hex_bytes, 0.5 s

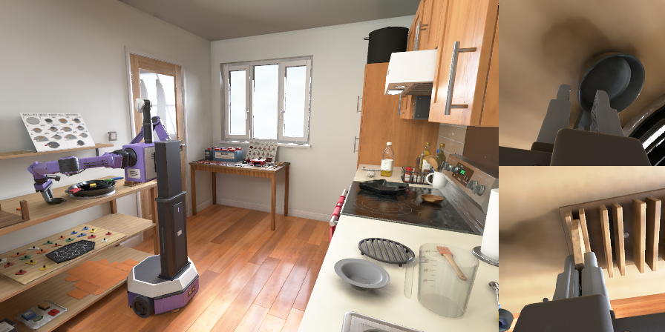R -983 497 2140, 0 100 0, 41 0 91, 7. L -1271 519 1641, -2 95 32, -8 -32 94, 25. Base. Camera 574, 0 19 98, 100 0 0

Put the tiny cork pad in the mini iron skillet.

86372541392680D809FFF8017F89AC800800800BB7800800800
